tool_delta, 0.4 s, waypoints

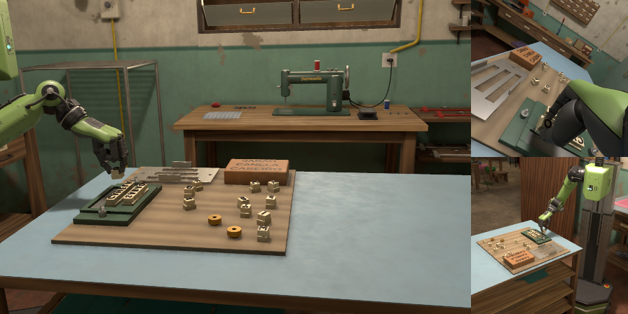R -305 321 1064, 15 99 5, 97 -14 -19, 8, tips 15 30 124, 15 62 126, 6 43 71, -10 40 63. Base. Camera 407, -1 27 96, 100 3 0

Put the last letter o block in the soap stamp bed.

R501495501500500498492t500503499i500498499m500500500r500500500 B500500500
